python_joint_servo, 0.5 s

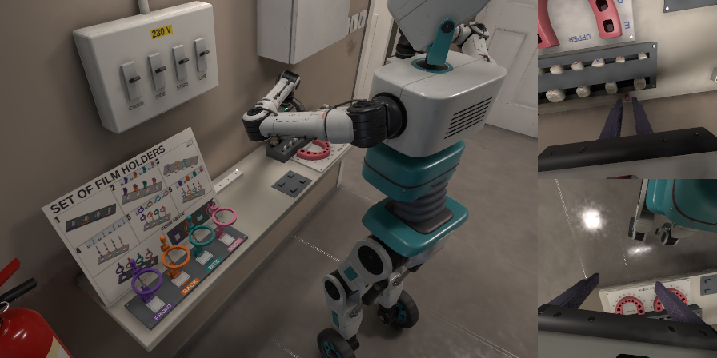R joints 100 57 -76 137 -70 101 -97, 289 -200 223, 0 0 -100, 0 100 0, 128. L joints 70 27 -76 87 56 -90 76, 566 147 53, 26 10 -96, -33 94 1, 22. Torso joints 379. Base. Camera -410 842 795, 63 -45 -63, -57 -82 2
right.servo_j([1.737, 0.987, -1.330, 2.388, -1.228, 1.757, -1.697])
right.gripper.move(0.128)
left.servo_j([1.224, 0.467, -1.331, 1.512, 0.981, -1.567, 1.325])
left.gripper.move(0.022)
torso.move(0.379)
base.move(0.000, 0.000, 0.000)

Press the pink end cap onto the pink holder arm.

left.servo_j([1.209, 0.450, -1.315, 1.429, 1.033, -1.549, 1.263])
